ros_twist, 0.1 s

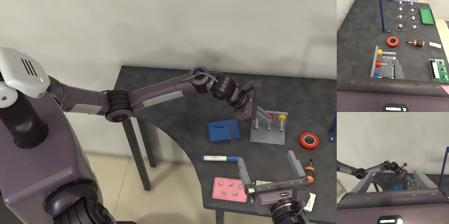R 511 -281 1204, 31 95 -7, 95 -31 -9, 110. L 723 -29 923, 55 -45 -70, -63 -78 0, 5. Camera 163 -643 2042, 21 58 -79, 88 -46 -11

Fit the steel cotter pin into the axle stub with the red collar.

right_twist: {linear: {x: 0.000, y: 0.000, z: 0.000}, angular: {x: 0.00, y: 0.00, z: 0.00}}
right_gripper: {position: 0.110}
left_twist: {linear: {x: 0.000, y: 0.000, z: 0.000}, angular: {x: 0.00, y: 0.00, z: 0.00}}
left_gripper: {position: 0.000}
